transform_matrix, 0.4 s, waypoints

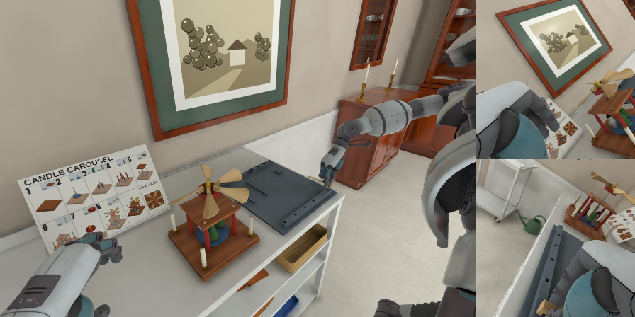R 469 -294 66, 0 7 -100, 27 96 6, 0, tips 21 44 152, 24 71 155, 9 55 82. L 560 600 296, 37 -35 -86, -61 60 -51, 62, tips 22 -17 153, 30 -99 154, 6 -99 154. Camera 224 640 664, 56 -68 -47, -77 -63 -2
right matrix: -0.963 0.269 0.004 0.469 0.268 0.961 0.066 -0.294 0.014 0.065 -0.998 0.066; gripper: 0.000; thumb: 0.021 0.044 0.152; index: 0.024 0.071 0.155; middle: 0.009 0.055 0.082
left matrix: -0.698 -0.611 0.373 0.560 -0.716 0.603 -0.353 0.600 -0.009 -0.513 -0.858 0.296; gripper: 0.062; thumb: 0.022 -0.017 0.153; index: 0.030 -0.099 0.154; middle: 0.006 -0.099 0.154

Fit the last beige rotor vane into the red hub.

right matrix: -0.972 0.235 0.011 0.493 0.235 0.970 0.065 -0.245 0.005 0.066 -0.998 0.109; thumb: 0.022 0.057 0.148; index: 0.026 0.059 0.151; middle: 0.009 0.055 0.079
left matrix: -0.698 -0.611 0.373 0.559 -0.716 0.602 -0.353 0.600 -0.009 -0.513 -0.858 0.296; index: 0.030 -0.100 0.155; middle: 0.006 -0.099 0.155
